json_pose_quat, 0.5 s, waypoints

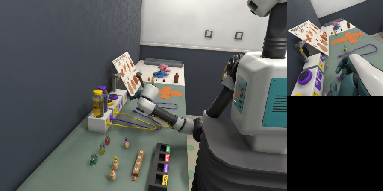R 505 -403 129, 73 -36 -58, -45 -89 0, 13, tips 17 27 107, 17 67 108, 7 44 75, -10 41 66, -22 39 60. Base. Camera 349 668 573, 8 -93 -37, -99 -11 5
{"arm": {"position": [0.505, -0.403, 0.129], "rotation": [0.104, 0.865, -0.207, 0.445], "gripper": 0.013, "thumb": [0.017, 0.027, 0.107], "index": [0.017, 0.067, 0.108], "middle": [0.007, 0.044, 0.075], "ring": [-0.010, 0.041, 0.066], "little": [-0.022, 0.039, 0.060]}, "base": [0.000, 0.000, 0.000]}

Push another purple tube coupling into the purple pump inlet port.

{"arm": {"position": [0.503, -0.403, 0.130], "gripper": 0.012, "index": [0.017, 0.066, 0.108], "little": [-0.021, 0.039, 0.059]}, "base": [0.015, 0.001, -0.060]}
